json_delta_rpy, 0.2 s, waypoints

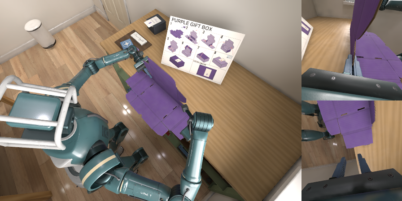R 438 -324 974, -1 13 -99, 100 0 -1, 36. L 548 106 881, -6 -93 -35, -98 11 -14, 2. Base. Camera 239 -406 1698, 21 41 -89, 77 -63 -11

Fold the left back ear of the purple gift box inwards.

{"right": {"position": {"x": 0.1, "y": 0.3, "z": -0.2}, "rotation": {"roll": 0.1, "pitch": 0.0, "yaw": 0.0}}, "left": {"position": {"x": 0.9, "y": -1.3, "z": -0.2}, "rotation": {"roll": 2.1, "pitch": -6.8, "yaw": -6.7}, "grip": 0.00}, "base": {"forward": 0.0, "left": -0.3, "turn_left": 0.0}}
